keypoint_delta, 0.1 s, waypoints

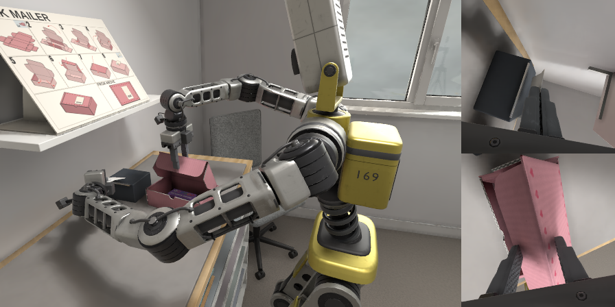R -162 367 850, 5 99 10, 43 -11 90, 43. L -404 418 797, -22 21 95, -5 -98 21, 0. Base. Camera 543, 0 37 93, 100 -1 0

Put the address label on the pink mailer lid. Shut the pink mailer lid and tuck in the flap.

R487532474507501515503497506 L500501501500502498499494500 B500500500
